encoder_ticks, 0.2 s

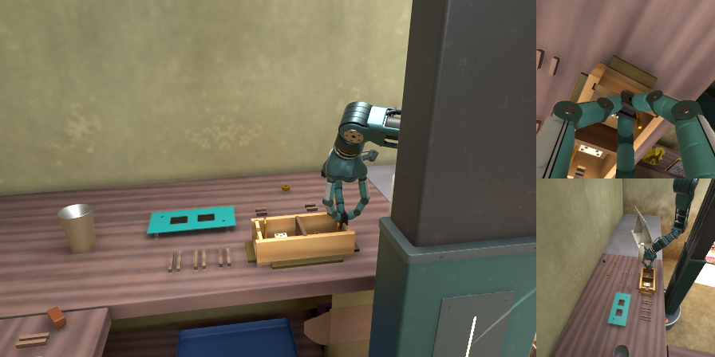R joints -60 -34 128 -35 -76 -116, 200 91 83, -1 1 -100, -100 2 1, 14, tips 0 -13 151, 15 9 151, -13 8 152. Torso joints 837. Base. Camera -621 358 534, 91 -11 -39, -13 -99 -3
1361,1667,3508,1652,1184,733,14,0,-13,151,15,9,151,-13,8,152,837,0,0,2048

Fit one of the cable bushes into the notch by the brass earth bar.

1362,1667,3490,1649,1199,743,1,0,-2,146,-5,2,140,8,0,140,837,0,0,2048
